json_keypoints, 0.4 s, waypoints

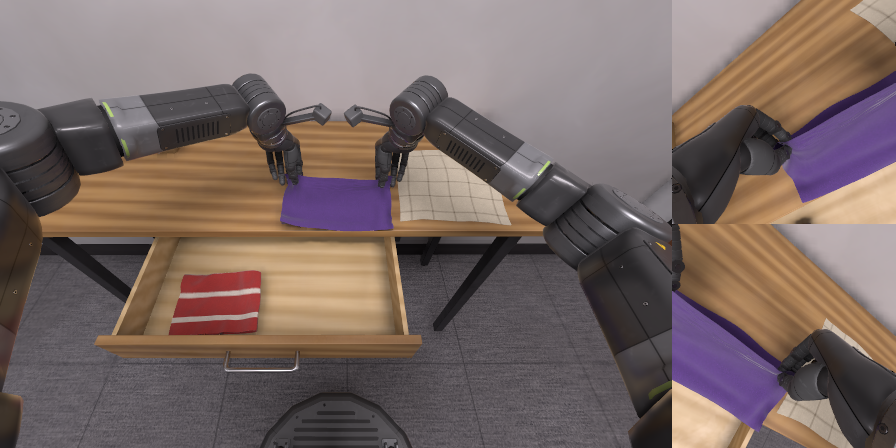R 577 -101 900, -29 6 -96, 96 3 -28, 0, tips 13 49 122, 17 57 126, 4 55 125, -13 49 121, -27 52 110. L 582 95 900, -28 -7 -96, -96 3 28, 0, tips 17 -52 121, 24 -58 126, 3 -52 124, -13 -49 121, -28 -51 110. Base. Head 0 50. Camera 89 0 1379, 61 0 -79, 0 -100 0
{"right": {"points": [611.7, -108.8, 1014.5, 567.7, -101.4, 902.7, 586.9, -100.8, 897.0], "thumb": [12.8, 48.5, 121.6], "index": [16.9, 56.6, 125.8], "middle": [3.8, 54.6, 125.1], "ring": [-12.9, 49.1, 121.2], "little": [-27.1, 51.8, 109.7]}, "left": {"points": [616.0, 103.1, 1015.3, 572.9, 95.6, 903.1, 592.1, 95.0, 897.6], "thumb": [16.5, -51.6, 120.8], "index": [24.1, -57.6, 126.3], "middle": [3.4, -51.9, 123.9], "ring": [-12.8, -49.1, 121.2], "little": [-27.8, -51.5, 109.5]}, "base": [0.0, 0.0, 0.000], "head": [0.000, 0.872]}

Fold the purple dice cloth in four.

{"right": {"points": [641.7, -110.8, 978.7, 588.9, -103.5, 870.8, 607.5, -102.7, 863.6], "thumb": [18.9, 70.8, 109.7], "index": [19.5, 38.3, 118.5], "middle": [4.6, 47.0, 121.4], "ring": [-13.0, 49.1, 121.2]}, "left": {"points": [648.3, 101.4, 979.9, 595.1, 94.9, 872.1, 613.8, 94.2, 864.8], "thumb": [18.6, -70.3, 110.1], "index": [19.4, -39.3, 118.5], "middle": [4.2, -46.8, 121.2], "ring": [-12.7, -49.0, 121.2], "little": [-27.7, -51.4, 109.5]}, "base": [0.0, 0.1, 0.000]}
